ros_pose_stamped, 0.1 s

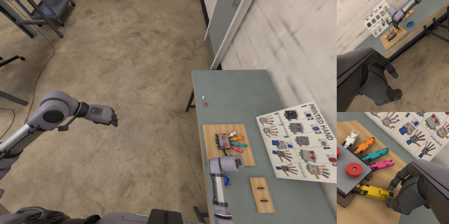R 270 -399 30, 1 -1 -100, 21 -98 1, 4, tips 14 34 124, 22 61 125, 5 45 63, -12 43 56, -28 41 50. L 351 309 299, 0 0 -100, -9 100 0, 13, tips 15 -27 124, 22 -66 125, 5 -44 74, -11 -40 66, -27 -38 59. Base. Camera 218 7 843, 39 4 -92, 11 -99 0
right_pose: {position: {x: 0.2701, y: -0.3995, z: 0.0302}, orientation: {x: 0.995, y: 0.104, z: 0.003, w: 0.004}}
right_gripper: {position: 0.0035}
right_thumb: {thumb_x: 0.0144, thumb_y: 0.0343, thumb_z: 0.1239}
right_index: {index_x: 0.0217, index_y: 0.0610, index_z: 0.1251}
right_middle: {middle_x: 0.0050, middle_y: 0.0447, middle_z: 0.0629}
right_ring: {ring_x: -0.0118, ring_y: 0.0432, ring_z: 0.0559}
right_little: {little_x: -0.0278, little_y: 0.0406, little_z: 0.0504}
left_pose: {position: {x: 0.3514, y: 0.3092, z: 0.2987}, orientation: {x: -0.043, y: 0.999, z: 0.001, w: 0.000}}
left_gripper: {position: 0.0127}
left_thumb: {thumb_x: 0.0149, thumb_y: -0.0271, thumb_z: 0.1243}
left_index: {index_x: 0.0222, index_y: -0.0660, index_z: 0.1253}
left_middle: {middle_x: 0.0050, middle_y: -0.0435, middle_z: 0.0741}
left_ring: {ring_x: -0.0113, ring_y: -0.0401, ring_z: 0.0656}
left_little: {little_x: -0.0271, little_y: -0.0379, little_z: 0.0594}
base: {forward: 0.0000, left: 0.0000, turn_left: 0.000}

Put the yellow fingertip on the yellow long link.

right_pose: {position: {x: 0.2698, y: -0.3994, z: 0.0281}, orientation: {x: 0.995, y: 0.104, z: 0.007, w: 0.012}}
right_gripper: {position: 0.0000}
right_thumb: {thumb_x: 0.0179, thumb_y: 0.0478, thumb_z: 0.1197}
right_index: {index_x: 0.0207, index_y: 0.0476, index_z: 0.1202}
right_middle: {middle_x: 0.0050, middle_y: 0.0443, middle_z: 0.0631}
right_ring: {ring_x: -0.0117, ring_y: 0.0432, ring_z: 0.0559}
right_little: {little_x: -0.0276, little_y: 0.0406, little_z: 0.0503}
left_pose: {position: {x: 0.3516, y: 0.3087, z: 0.2986}, orientation: {x: -0.042, y: 0.999, z: 0.001, w: 0.000}}
left_gripper: {position: 0.0128}
left_thumb: {thumb_x: 0.0148, thumb_y: -0.0270, thumb_z: 0.1243}
left_index: {index_x: 0.0222, index_y: -0.0666, index_z: 0.1255}
left_ring: {ring_x: -0.0117, ring_y: -0.0400, ring_z: 0.0649}
left_little: {little_x: -0.0274, little_y: -0.0379, little_z: 0.0595}
